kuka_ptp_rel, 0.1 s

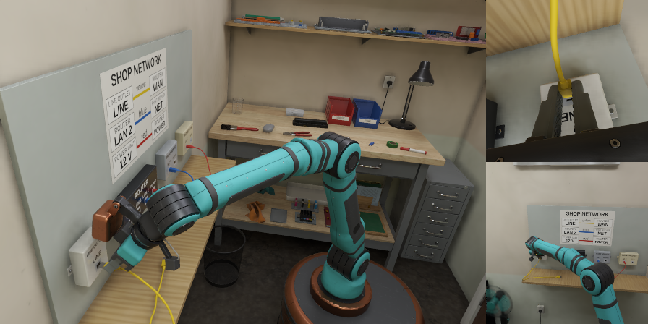R joints -48 21 71 -33 63 58, 742 601 145, 64 -1 -77, 2 100 0, 13. Camera 411 1151 713, 9 -89 -44, -99 -13 7

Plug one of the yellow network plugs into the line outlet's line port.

PTP_REL {A1 0.13, A2 0.17, A3 -0.24, A4 0.07, A5 -0.02, A6 -0.16}
GRIP(0.4)
